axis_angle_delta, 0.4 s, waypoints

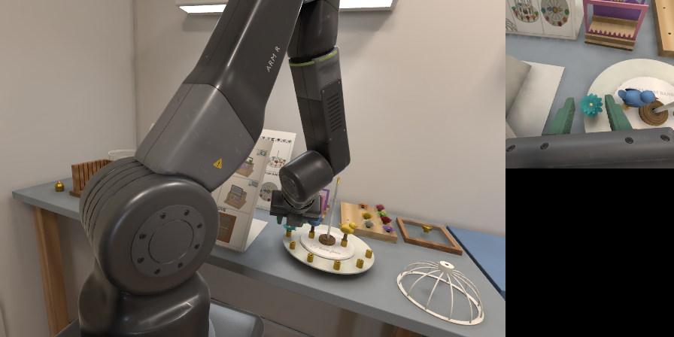R 460 -119 872, 67 12 -73, 18 -98 0, 44. Base. Camera -157 -173 1162, 93 26 -25, 29 -95 9

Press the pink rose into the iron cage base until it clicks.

position: 0.4 0.6 8.4; rotation: -0.14 0.26 -0.95 1.3
base: 0.0 0.0 0.0
